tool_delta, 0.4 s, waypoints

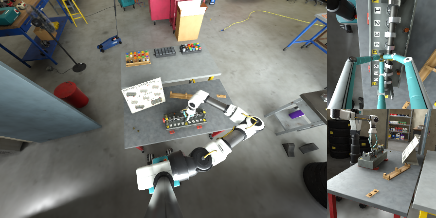R 219 956 402, 0 100 0, 28 0 96, 12, tips 0 -12 199, 11 6 199, -10 7 199. Base. Camera 1140, 0 89 46, 100 1 0

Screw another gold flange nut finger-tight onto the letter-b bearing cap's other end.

R500500500500500624488t500512496i483492493m514490494 B500500500
